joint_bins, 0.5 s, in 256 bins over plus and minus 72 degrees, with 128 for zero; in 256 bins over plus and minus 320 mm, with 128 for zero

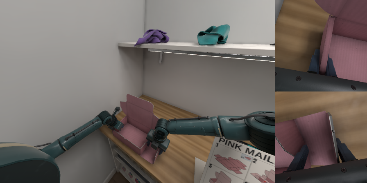R joints 87 6 -120 86 87 -53 99, 424 30 28, 5 10 -99, -28 -95 -11, 65. L joints 15 44 -26 101 40 -64 11, 503 290 25, 49 -13 -86, -28 -96 -2, 9. Torso joints 499. Base. Head 19 31. Camera 112 27 591, 81 28 -51, 32 -95 0

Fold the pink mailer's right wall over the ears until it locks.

136 139 129 152 94 144 161 169 128 128 128 128 128 128 128 0 128 128 128 128 128 128
